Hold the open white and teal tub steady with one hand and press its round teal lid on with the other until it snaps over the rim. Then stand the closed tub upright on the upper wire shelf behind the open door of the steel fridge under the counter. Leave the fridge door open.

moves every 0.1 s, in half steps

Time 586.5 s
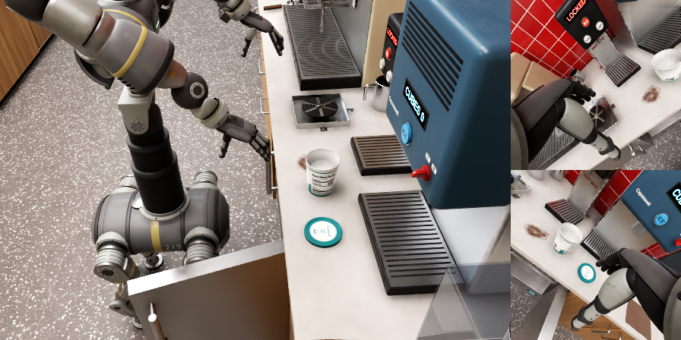C541 R486652438500600500600500503081t513490603i518589604m503590605r489590602l476588586e405556429 L498632522500600500400500496081t513510603i518411604m503410605r489410602l476412586e484587600

hold
Rt500499500i500502500
Rt500493497i500508496m500505498r500502499
Rt500486492i500514492m500511493r500508496l500504497
Rt499483489i500518488m500516489r500512493l499510493
Rt500486489i500516487m500516488r500518487l498515486
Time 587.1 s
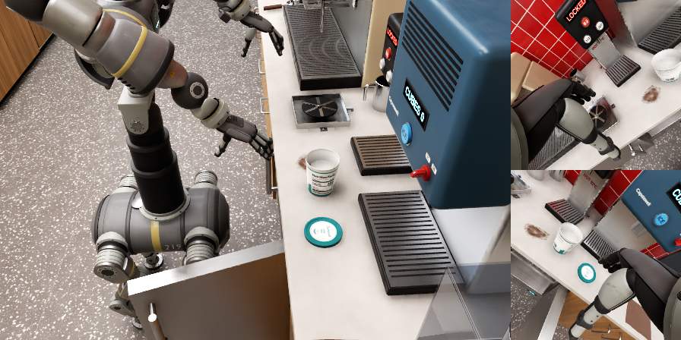C541 R486652438500600500600500503081t512478597i518599600m503599600r489596599l477590584e405556429 L498632522500600500400500496081t513510603i518411604m503410605r489410602l476412586e484587600

Rt500491492i500511490m500512491
hold
Rr500504497
hold
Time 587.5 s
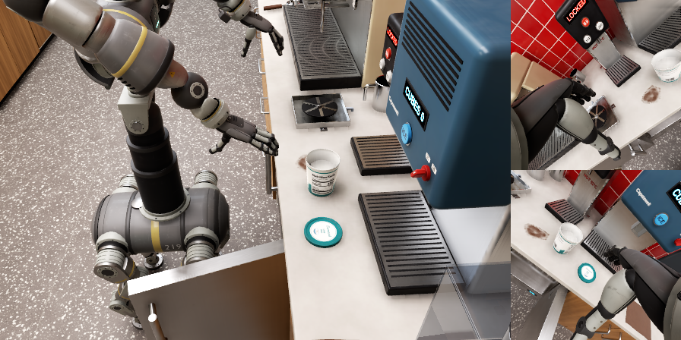C541 R486652438500600500600500503081t512469589i518610590m503611591r489611588l475601574e405556429 L498632522500600500400500496081t513510603i518411604m503410605r489410602l476412586e484587600

Rl499503497 Lt500501500i500498500
Lt500507497i500492496m500495498r500498499
Rl499503496 Lt500514493i500488493m500490494r500492496l499496497
Rl500502497 Lt499517489i500483489m500482488r500486492l499491493
Lt500515488i500484488m500486490r500485490l498485486
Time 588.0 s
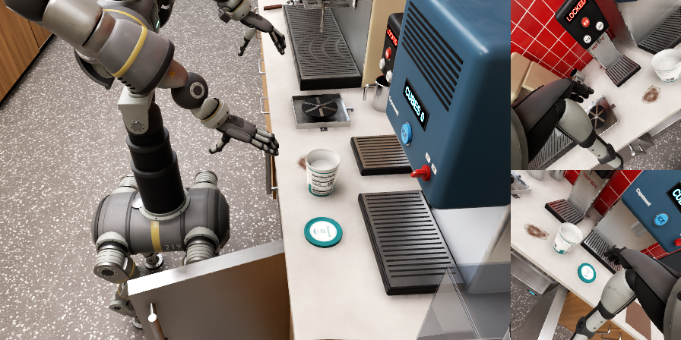C541 R486652438500600500600500503081t512469589i518610590m503611591r489611588l474603572e405556429 L498632522500600500400500496081t513522598i518402600m503401600r489403599l476410584e484587600

Rl500502497 Lt499508492m500491493
Lt501504495i500493493m500494495r500494495l499491491
Lt500502498i500497496r500495495
Lr500496496l500497497
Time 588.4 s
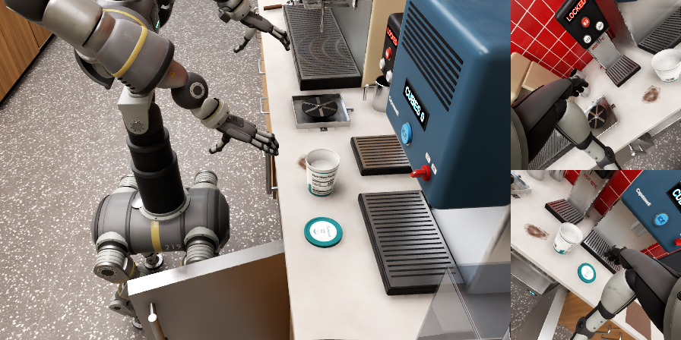C541 R486652438500600500600500503081t512469589i518610590m503611591r489611588l475603572e405556429 L498632522500600500400500496081t513531589i518390590m503390592r489392590l475399574e484587600

R502500501 Ll499497497
R505504502500498500500 Ll499497496
R512510507497494501500e511516485
R523514512497490503500e516528474
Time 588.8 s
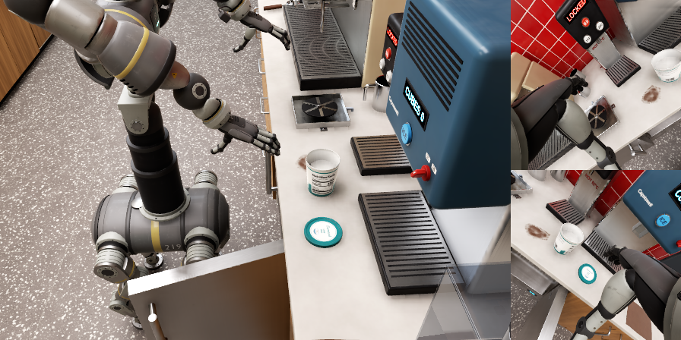C541 R487653439500600499600501505081t512469589i518610590m503611591r489611588l475604572e406558427 L498632522500600500400500496081t512531589i518390590m503389591r489389587l475397572e484587600

R532516516495488502500e522540466 Ll499498497
R540520519495486502500e526552461 Ll499498497
R545522522494486499500e530566456
R551520522494486499500e531578455
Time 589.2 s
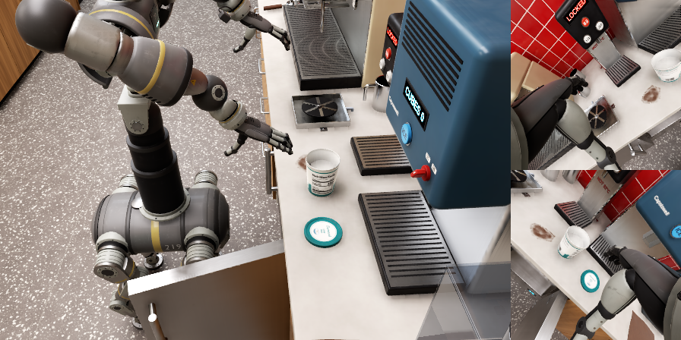C541 R495658443498600495599502515081t512469589i518610590m503611591r489611588l475604571e412569419 L498632522500600500400500496081t512531589i518390590m503389591r489389587l475397572e484587600

R554516521495488498500e528588456
R551514518495490496500e527596459
R549510513e522602464
R544508504497498497500e517606470
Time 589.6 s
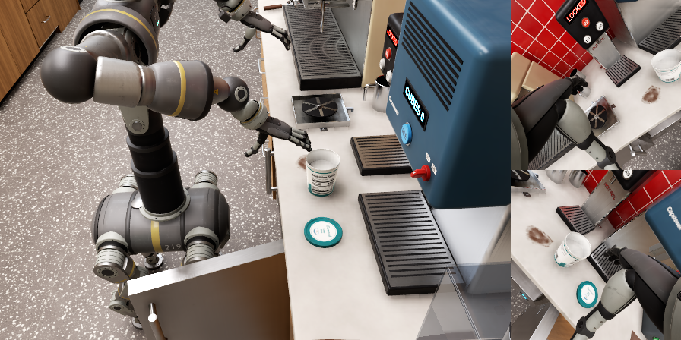C541 R506660447501600492598501522081t512469589i518610590m503611591r489611588l475604571e418589411 L498632522500600500400500497081t512531589i518390590m503389591r489389587l475396572e484587600

R537510495499502497500e512612477
R531508485501506498500e508608486
R519510476502510501500e501602494
R513514471503512503500e496596498
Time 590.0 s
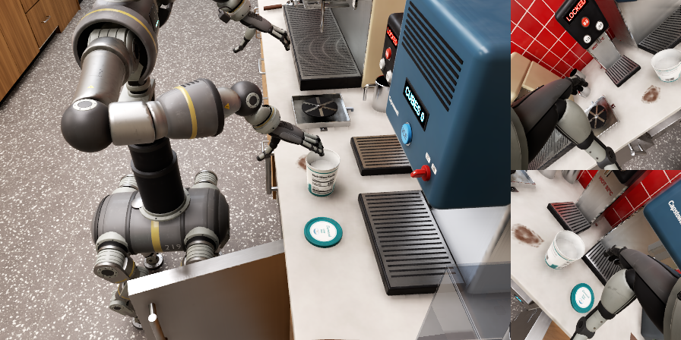C541 R512663444501600492598501518081t512469589i518610590m503611591r489611588l474604571e419612407 L498632522500600500400500496081t512531589i518390590m503389591r489389587l475396571e484587600

R507512468503512503500e492584503
R496516470505512504500e490572507
R492514473505512504500e490554507
R494512478503508503500e495538507
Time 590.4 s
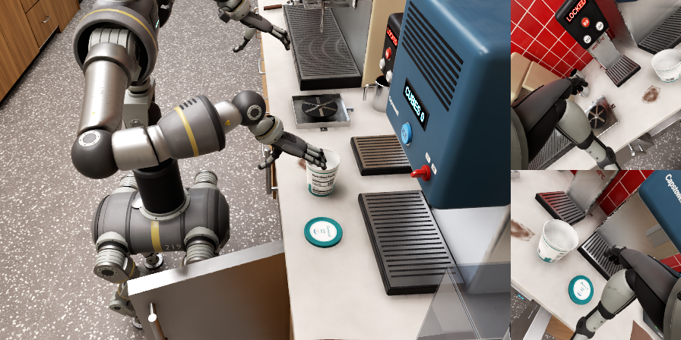C541 R513665437497600495600503509081t512469589i518610590m503611591r489611588l474605570e418627408 L498632522500600500400500496081t512531589i518390590m503389591r489389587l474396571e484587600

R497510488501504503500e500522504
R498504495499502502500e499510502
Re504502502
hold
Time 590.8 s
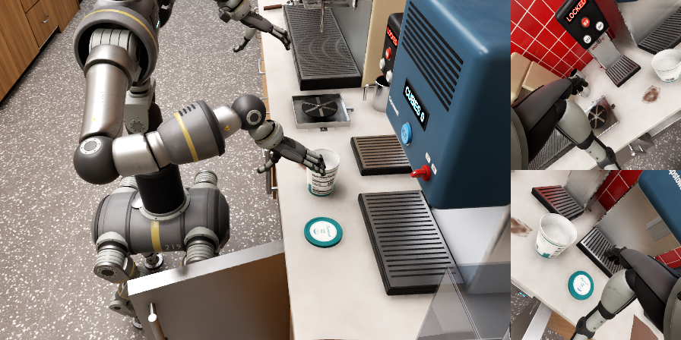C541 R512667436496600496600505507081t512469589i518610590m503611591r489611588l474605570e417631409 L498632522500600500400500496081t512531589i518390590m503389591r489389587l474396571e484587600

R500500500
Rm500499500r500499501l500499501 Ll500501501
R505504498t500503503i500497503m500496503r500496503l501496504 L506508496496500500500t500496503i500503503m500504503r500504503l501504505
R511510496t500507506i500493506m500493506r500492506l502495505 L516522489487502501500t500493506i500507506m500507506r500507506l502505505
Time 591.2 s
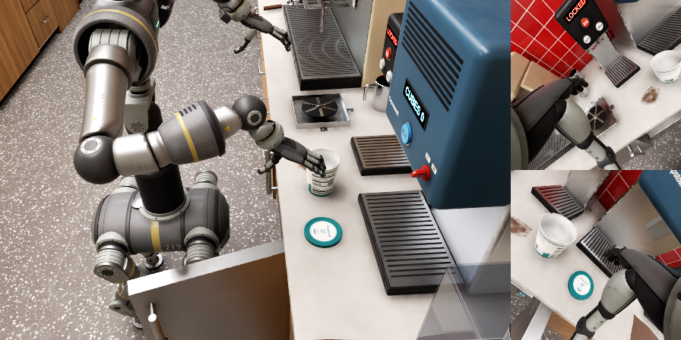C541 R513667435496600496600505507081t512470590i518609591m503609592r489609590l475601575e418630409 L499633521500600498400500497081t512530590i518391591m503391592r489391589l475399574e484587601

R516516494499502497500t500510508i500490508m500490508r500494504l501495505 L529540480477504503500t500490508i500510508m500510508r500510508l501505505
R521520492t500504504i500499501m500500499r500495503l500500501 L538554473469504502500t500496504i500501500m500500499r500505504l501501501
R525526489498502499500t500504502i500498500m500500499r500496503l500500501 L542560468464504502500t500496502i500501500m500500499r500504503l500501501
R530530487497502497500t500496497i500497502m500498502r500498502 L543562466462504501500t500504497i500502502m500503502r500501501l500502502
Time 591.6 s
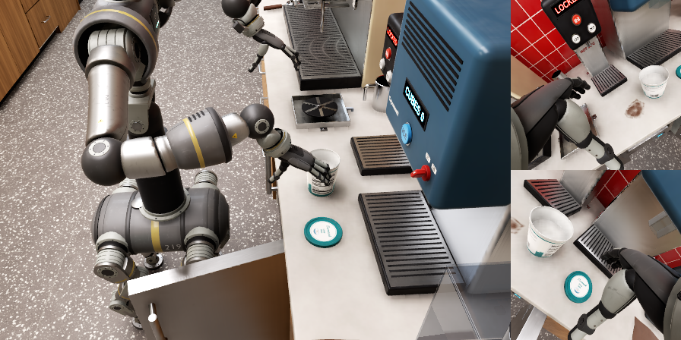C541 R517672433497600494600504506081t513477596i518603595m503605594r489602594l476598578e420632410 L507644514498597475400498500081t512523596i518396594m503395595r489398595l476401577e487599605

R532534486t500500499m500497503r500497502l500499501 L543564466462504503500t500500499i500503503m500504504r500502502l500502502
R532534486497502497500t500501501m500496504 L542564468462504503500t500499501i500504503
R532534486t500503502m500497502 L545564467462504501500m500502502
R532534486497500497500 L545564467462504501500
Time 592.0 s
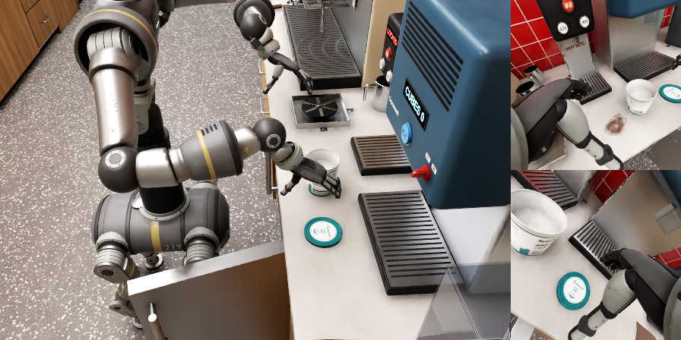C541 R525679430499600493600502505081t513478597i518599598m503600599r489600596l476597579e425641413 L516658506496586449400497504081t512522596i518400598m503399599r489400596l476403579e487617609

R532536486497502497500t500501501m500499500 L544564465462504503500t500498502
R532536488497502497500t500502501i500497501m500498501 L544564465462504503500t500501500i500501501m500502501
R529538489497502497500t500501501i501500500m500500501 L544564465462504501500t500496502i500504502m500503501
R525542489i500500499m500500501 L543564466462504501500t500499500i501500500m500501500
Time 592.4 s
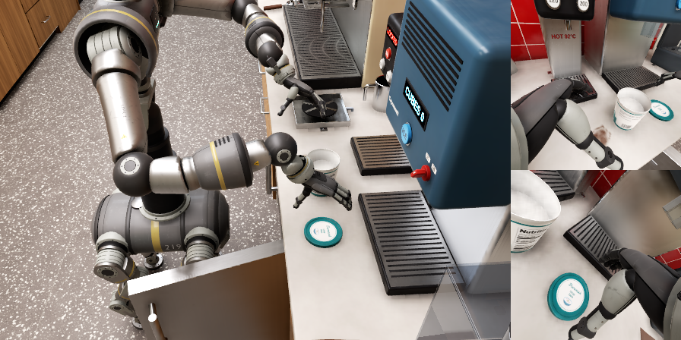C541 R531688428501600491600499504081t513480598i518598599m503599600r489600596l476597579e430648417 L526671498492569428400497508081t512521598i518403599m503402600r489400596l476403579e484635608

R519542491498500499500i500502499m500501499 L543566466461506500500i500499499m500499499
R513542495498500499500m500500499 L544566465460504502500i500498499
R506538496 L542564464463504504500t500501500
R501534498 L539560467466504503500e481556444
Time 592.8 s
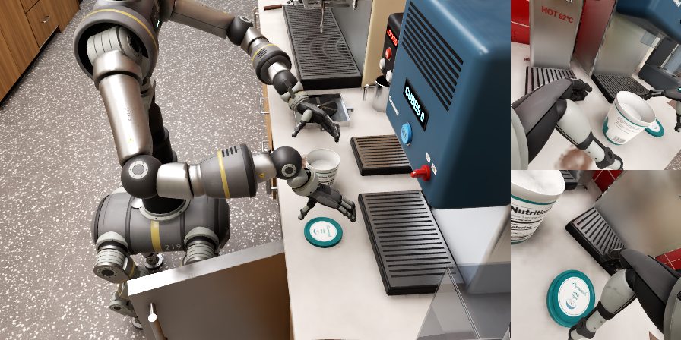C541 R534696426501600490600499504081t513480598i518600598m503600599r489600596l476597579e432652420 L535685490488547412401498513081t512520598i518401598m503400599r489400596l476403579e480650601

R500526500 L534550473471504501500e484542447
R500520500 L523536482478502499500e492522457
R500512500 L516518489487500499500e499504473
hold
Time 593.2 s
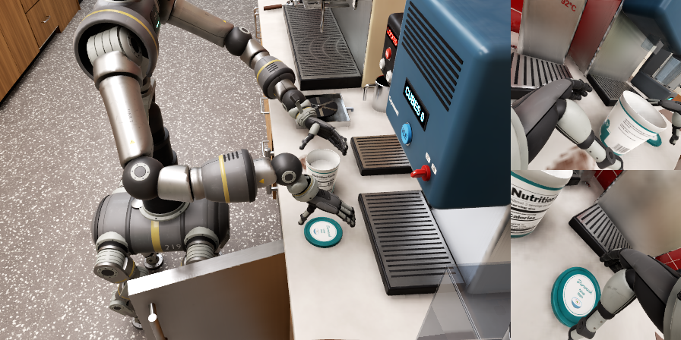C541 R534700426501600490600499504081t513480598i518600598m503600599r489600596l476597579e432654421 L539691487487534407401500514081t512521598i518401598m503400599r489400596l476403579e478655592

hold
hold
R500502500 L499502497r500502501
R498510499 L496506479t500498501l500502502
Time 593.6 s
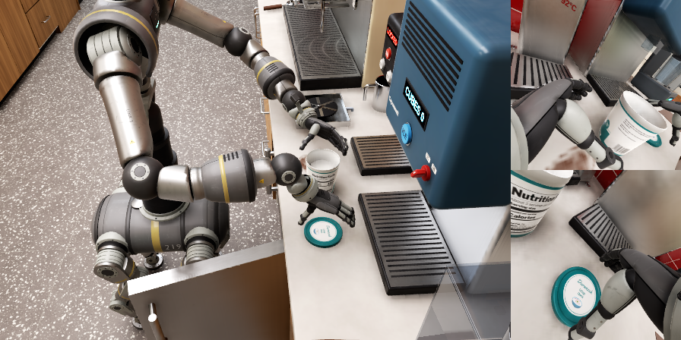C541 R534700426501599490600499503081t513480598i518600598m503600599r489600596l476597579e432654421 L539691486487534407401500514081t513521598i518401598m503400599r489400597l476403579e478655591

R496520498 L493508460t500494502i500502501m500501500
R497524497498500499500 L491510446t500499501i500501501m500501501l500501501
R496522498t500501501i500499501m500499501r500500501l500499501 L492512444500498500500t500499500m500501500
R497516501t500503501m500499500r500499502 L492514444t500497502i500502501m500501501
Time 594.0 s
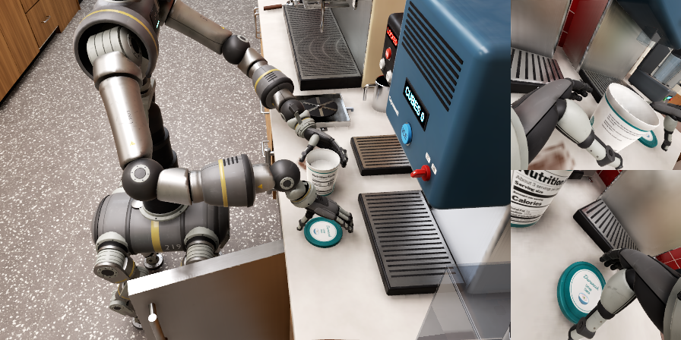C541 R533705426502599489600499503081t513480598i518599598m503599599r489600596l476597579e431656422 L537693475487534407401500514081t513518599i518402599m503401599r489402597l476404580e476657581

R500512500t500507503i500496502m500498501 L491514446t500501500i500501501
R500512500t500501500i500499501m500501500 L493510456t500499500i500502501
R500512500t500503501i500497501m500499500r500499500 L495508467t500496501i500504502m500502501r500506504l500506504
R500512500t500506502i500496502m500498501 L497504481t500498501i500503502m500503502r500503502l500502502
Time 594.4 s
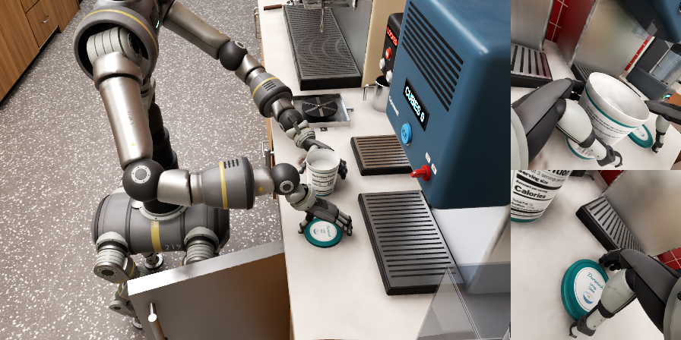C541 R533707426502599489600499503081t513484600i518596600m503598600r490599597l476596580e431657422 L536695466487534407401500514081t512515600i518405601m503402600r489404599l476407582e475657570

R500512500t500498499i500500499m500499501 Lt500496503i500505504m500506504r500506503l500505503
R500508500i500502499 Lt500494504i500507504m500508505r500507502l500505503
Rt500495498m500501500 L500500500t500491503i500510503m500510503r500510502l500508505
Rt501496499 Lt500494502i500503501m500511502r500511501l500508505
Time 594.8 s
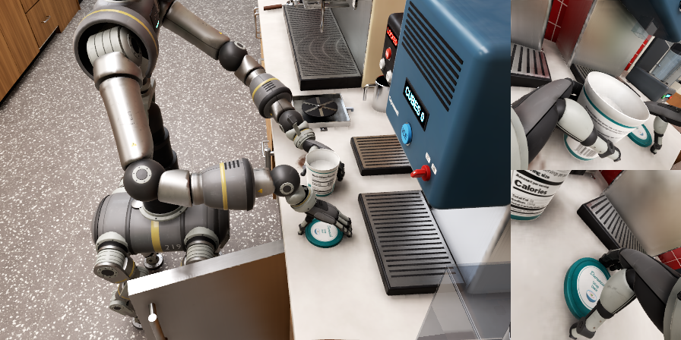C541 R533708426502599489600499503081t512482599i518598599m503598600r490599597l476596580e431657423 L536696466487534407401500513081t512510603i518412604m503412605r490413602l476413586e474657569

Rt501499500m500499501r500498501l500498501 Lt501500500m500512500r500510501
Rt500504503i500496503m500495503r500495503l500495503 Lt500503499i500499500m500506500r500503500
Rt500506503l500496503 Lt500500499i500507502m500496500
Ri500495503m500495503r500495503l500495504 Lt500492501i500509503m500496500r500501500
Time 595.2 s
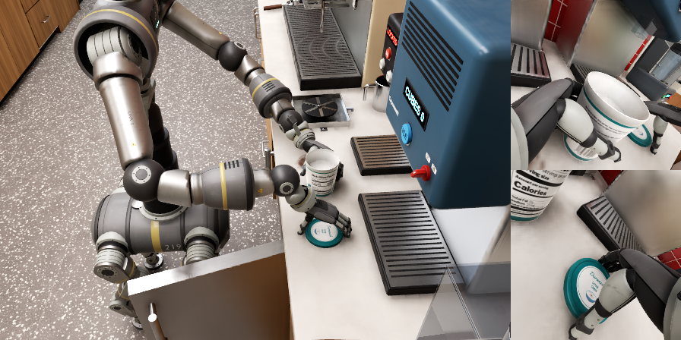C541 R533708426502599489600498503081t512482600i518595601m503597602r490594600l476592582e431657423 L536696466488534407401500513081t512511602i517413605m503416605r490418602l476418589e474657569

Rt500508503i500494503m500493503r500496502 Lt500491502i500509503m500497501
Rt501508503i500496501m500497500 Lt500492502i500508502m500502500
Rt501512504i500495501m500496500r500496501l500497502 Lr500502500l500501501
Rt501515505i500494502m500496500
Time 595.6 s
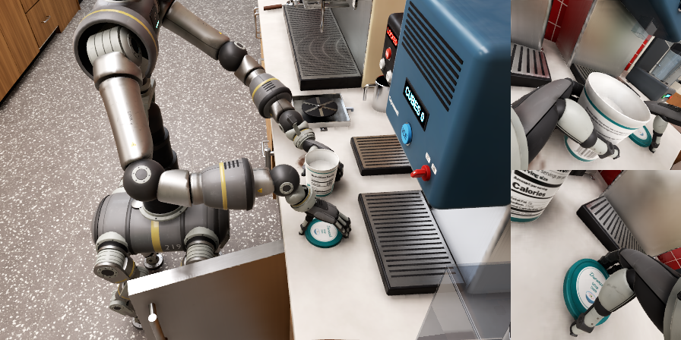C541 R533708426502599489600498503081t512485601i518592602m503595602r490590602l476588586e431657423 L536696466487534407401500513081t512509603i518415605m503416605r490420602l476418589e474657569

R498506499i500494502 L501500498t501492502
Rr500497501
hold
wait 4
Rt500512503i499493502 L502500496
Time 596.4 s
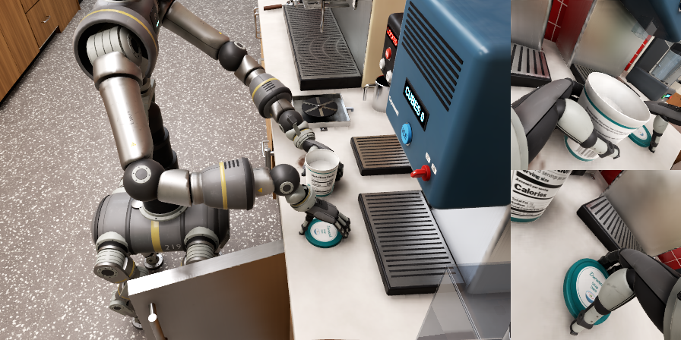C541 R533708426502599489600499503081t512486602i518593602m503594602r489589602l476587586e431657423 L536696466487534407401500513080t512509603i517415605m503417605r490420602l477420590e474657569

hold
L501500498
hold
R498506499
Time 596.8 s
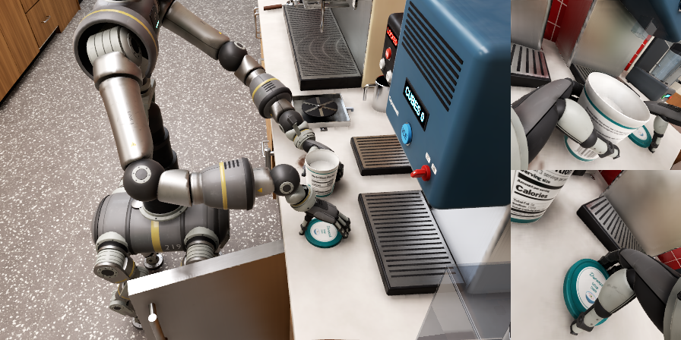C541 R533708426502599489600499503081t512486602i517592602m503593602r489589602l476587586e431657423 L536695466487534407401500513080t512509603i517415605m503417605r490420602l477420590e474657569

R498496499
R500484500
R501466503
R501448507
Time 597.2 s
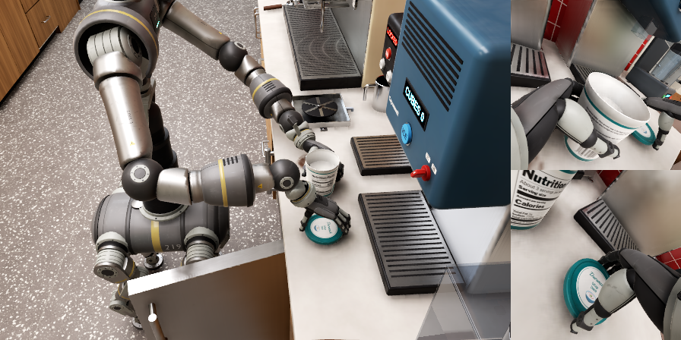C541 R533703426502599489600499504081t512487602i517592602m503593603r489589602l476587586e431656422 L536695465487534407401500513081t512509603i517415605m503417605r490420602l477420590e474657569

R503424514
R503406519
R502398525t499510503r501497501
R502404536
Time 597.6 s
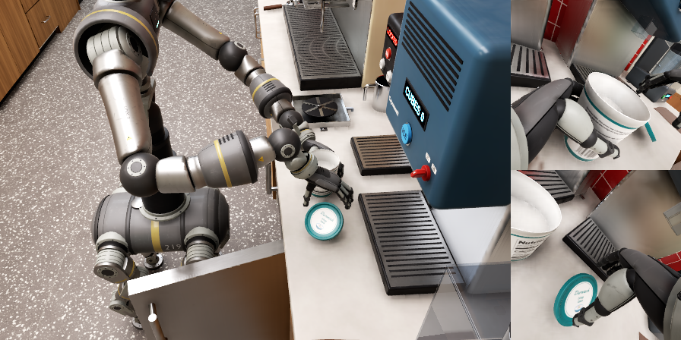C541 R533683431502599489600499503081t512495604i517587604m503592603r490587603l476587586e432650419 L536695465487534407401500513081t512509603i517415605m503417605r490420602l477420590e474657569

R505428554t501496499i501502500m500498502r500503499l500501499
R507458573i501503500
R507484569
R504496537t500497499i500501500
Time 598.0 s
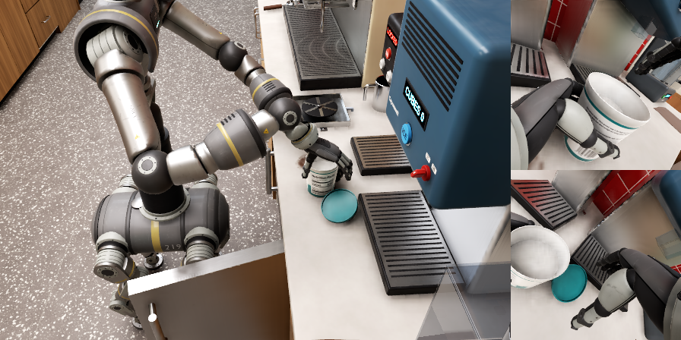C541 R534675444502599489600499503081t513490603i518589604m503590605r490590601l476588585e438650421 L536695466487534407401500513081t512509603i517415605m503417605r490420602l477420590e474657569

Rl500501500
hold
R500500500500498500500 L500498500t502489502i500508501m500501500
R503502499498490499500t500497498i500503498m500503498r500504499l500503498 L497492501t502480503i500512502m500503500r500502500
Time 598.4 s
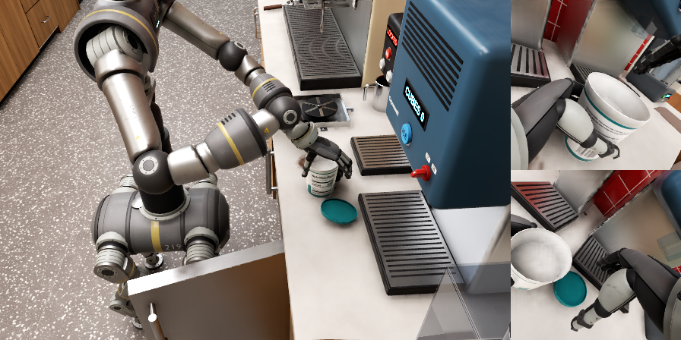C541 R534675445502599489600499505081t513489603i518590604m503590605r490590601l476589585e439650421 L536695466487534407401500513079t512508603i517416605m503417605r490420602l477420590e474657569

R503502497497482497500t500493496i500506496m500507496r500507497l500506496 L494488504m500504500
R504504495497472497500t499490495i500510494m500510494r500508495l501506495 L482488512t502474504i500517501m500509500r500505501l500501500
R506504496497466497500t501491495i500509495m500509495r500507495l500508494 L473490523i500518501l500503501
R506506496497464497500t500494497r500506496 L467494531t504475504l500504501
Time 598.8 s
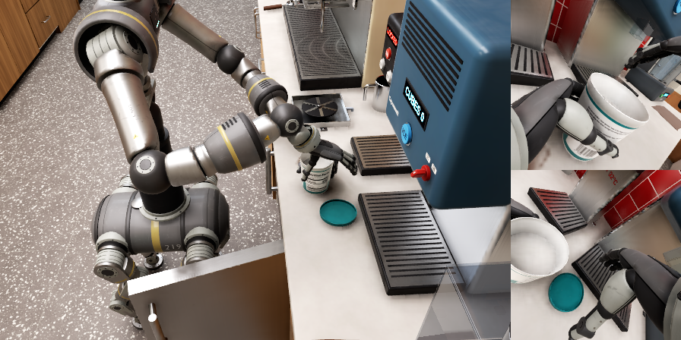C541 R536676444507599488596497526081t513479598i518600598m503600599r490599597l477595581e437649420 L532694469488535407401500513077t511508604i517418605m503419605r489420602l477424591e472663575

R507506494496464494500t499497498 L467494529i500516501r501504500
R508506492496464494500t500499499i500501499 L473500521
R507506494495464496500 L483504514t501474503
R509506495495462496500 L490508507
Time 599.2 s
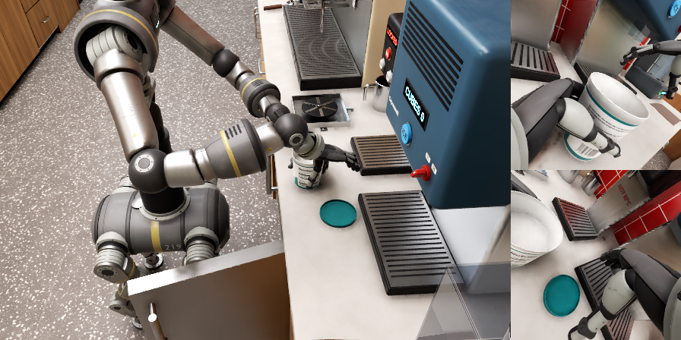C541 R538677442514598487586495551081t513478596i518601597m503602598r489602595l476597578e437648420 L527695473488534407401500513077t514507604i517417605m503418606r489420602l477426592e467670582

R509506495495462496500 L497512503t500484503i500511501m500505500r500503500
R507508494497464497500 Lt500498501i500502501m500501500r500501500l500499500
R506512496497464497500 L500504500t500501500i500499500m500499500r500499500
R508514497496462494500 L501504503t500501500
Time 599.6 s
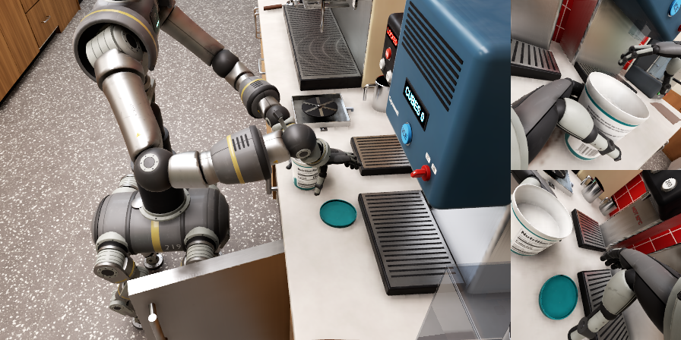C541 R540679441520597490568494573081t513478596i518601597m503602598r489602595l476598578e440648421 L526695473487534407401500513081t513511603i517415604m503417605r489419602l477425592e467670582

R508516497496462494500 Lt500499500i500499500m500499500r500499500l500499500
R508518497495464496500 L501502503t501499500m500499500r500499500l500498499
R507522499495464496500 L502498510t501503498i500498500m500496500r500496500l500496499
R506530501495464496500 L504492526t500508495i500492498m500490498r500490499l500492497
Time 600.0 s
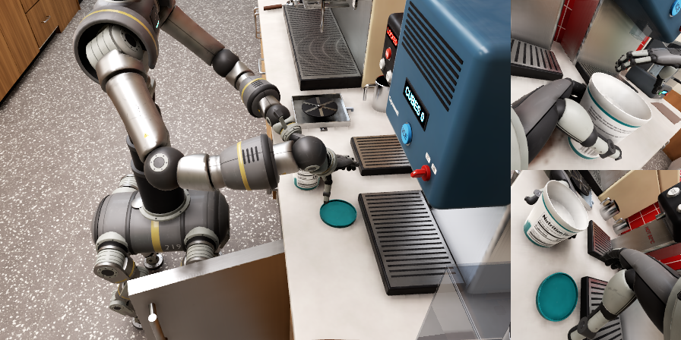C541 R541684441526596493546494589081t513478596i518601597m503602598r489602595l476598578e444650424 L527695475488534407401500513081t514512602i517413604m503415606r489416602l478423591e467670583

R506534501495464496500 L507486544t498511494i500488495m500486495r500485496l499486493
R507538503495464496500 L509480565t498509495i501490495r500487495l499485491
R507538503495466496500 L510476572t499505497i501495496l499488493
R505530504497474497500 L509478565t500501499i501497497
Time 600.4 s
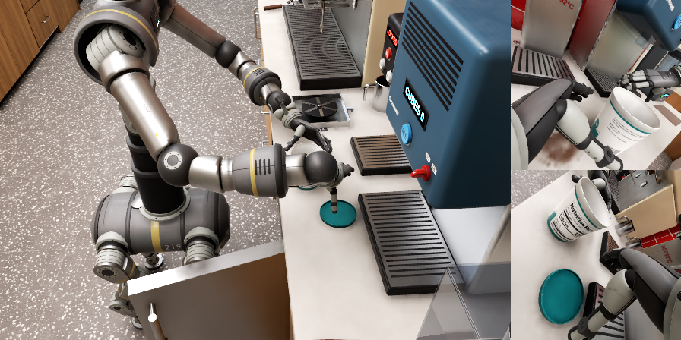C541 R543692442530595498522496597081t513478596i518601597m503602598r489602595l476598578e450652429 L529691488488534407401500513081t512522597i517405601m503402601r489402597l477407582e468668596

R504520502498484499500 L506484546t500498501i500497497l500495497
R502510501498492499500 L503492523t501498502i500497498
Li500497497
Lt500499500i500497497
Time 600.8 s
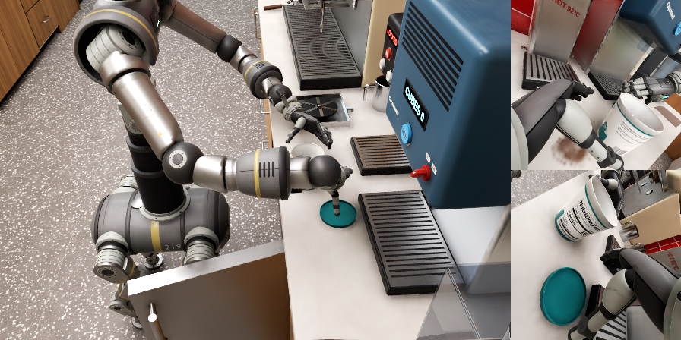C541 R543693442531595499516496599081t513478596i518601597m503602598r489602595l476598578e452653431 L529689493488534407401500513081t513520599i517405601m503402601r489401597l477405581e469666602

Li500497498
R500502500501500503500 Li500497498
R501514498500500509500 Li501497497
R502526496500500515500 Li501497497
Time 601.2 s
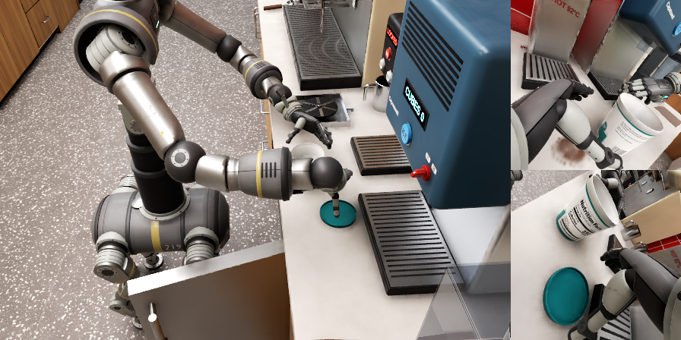C541 R543695442527596499517497599081t513478596i518601597m503602598r489602595l476598578e454652432 L529689493487534407401500513081t513519598i517405602m503402601r489401597l477405581e469666602

R502534496501502518500 Li500497497l499499499
R502534496503502519500 Li500497497
R502532496501500518500 Li500497497
R502528496500500515500t500502502i500498502m500497502r500497502l500498502 Li500497497l499498498
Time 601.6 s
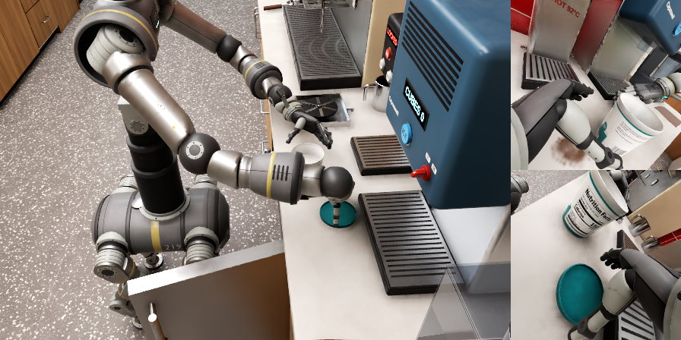C541 R543703441514599499518498598081t513478596i518601597m503602598r489602595l476598578e461651437 L529689493487534407401500513081t513519598i517405602m503402601r489401597l477406581e469666602

R501524498500500509500t500503502i500499500m500499500 Li500497497
R500520500500500504500t500506503i500497502m500498501r500497502 Li500497497
R498518499t500501500m500498501 Li500497497
R500516500t500501500i500499501m500499501 Li501497497
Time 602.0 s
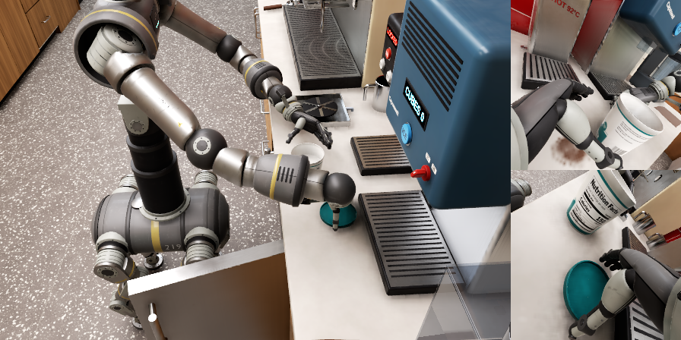C541 R543707441510599500518498598081t513482599i518599599m503599600r490599597l476596580e465651440 L529689493487534407401500513081t513519598i517405601m503402601r489401597l477406581e469666602

R500510500t500504501i500497501m500498500 Li501497497
Rt500499500i500499501m500499501 Li501497497
Rt500500501i500498501 Li500497497
Rt500496499i500501500m500502500r500497502l500498502 Li500497497
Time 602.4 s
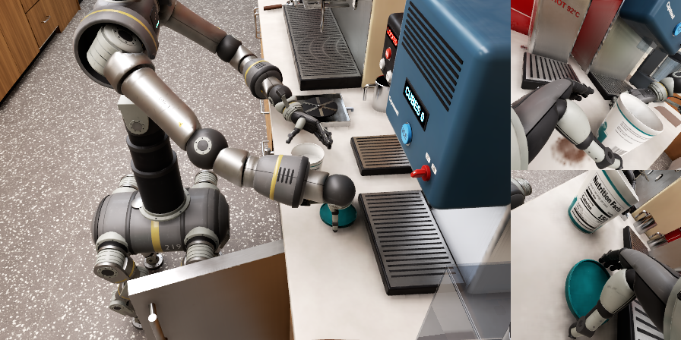C541 R543708441510599500518498598081t513482599i518597600m503598600r490599597l476596580e465651441 L529689493487534407401500513081t513519598i518405602m503402601r489401597l477406581e469666602

Rt500502501i500498501m500498501r500496502l500497502 Li500497497
Rt500504502i500496503m500495503r500495503l500496503 Li500497497
Ri500495503r500495503l500495504 Li500497497
Rt500503502i500494503m500495503r500495503l500495503 Li500497497
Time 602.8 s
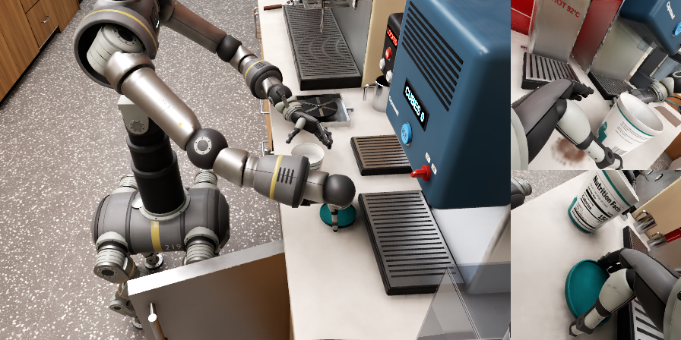C541 R543708441510599500518499598081t513484601i518593602m503594603r490593601l476591584e465651441 L529689493487534407401500513081t513519598i517405602m503402601r489401597l476405581e469666602

Rt500503501i500495502m500495502 Li500497497
Rt500503502i500499501m500496502 Li500497497
Rt500504501i500498501m500499500r500496500l500498501 Li500497497
Rt500509503i500495502m500499500 Li500497497
Rt500513503i500492502m500498500 Li500497497
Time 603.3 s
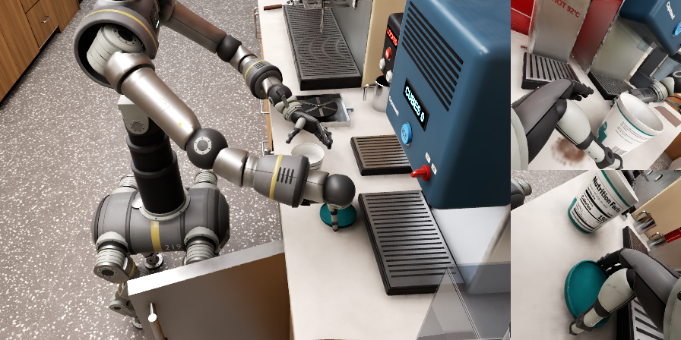C541 R543707441510599500518498598081t513486601i518592603m503593604r489589602l476586586e465651441 L529689493487534407401500513081t513519598i517405601m503402601r489401597l476405581e469666602

Rt500512503m500497500r500497501 Li501497497
Rt500513503i499492503m500496501l500499501 Li501497497
Rm501495501r500496501 Li501497497l500499499
Rt500511502i499491503 Li500497497
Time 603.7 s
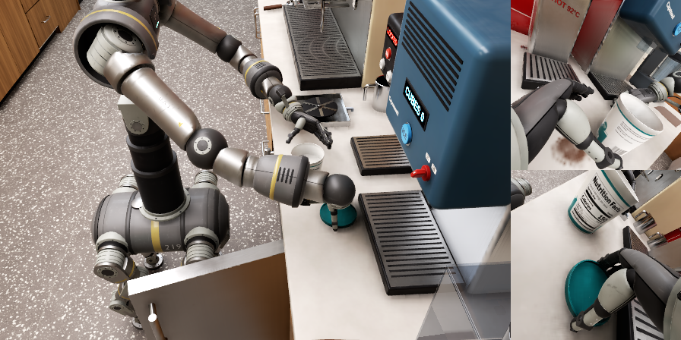C541 R543707441510599500518499598081t513488602i518592603m503592604r489589602l476585587e465651441 L529689493487534407401500513081t513519598i518405602m503402601r489401597l477405581e469666602

Rr501496501 Li500497497
R500500500 Lt500501500i500496497m500499499r500499500l500498498
R500490500 L500494500499500502500t500504498i500494495m500496497r500496498l500497497
R500478500502502501500 L503488499498500505500
R500468500508504501500t497510502m500496501 L503482497499500508500
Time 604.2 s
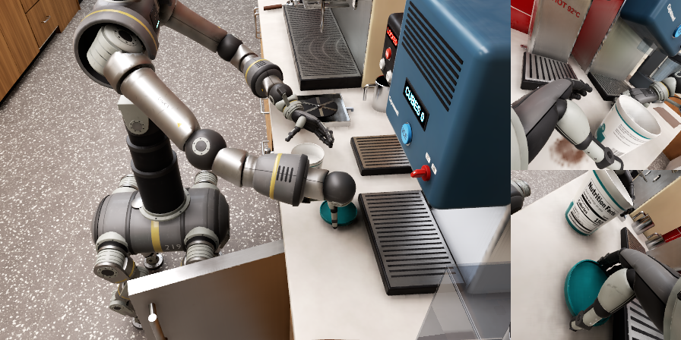C541 R543704441510599501519498598081t514488602i518592603m503592604r489589602l476585587e464650440 L530688493487533407401498513081t513522596i518400598m503398598r489398595l477405580e470665602

R497464501516506503500 L503480497499500508500
R495454502525508502500 L503476497498500510500
R494444504531512503500 L505474498497500512500
R492438503535514504500 L506470496497500512500
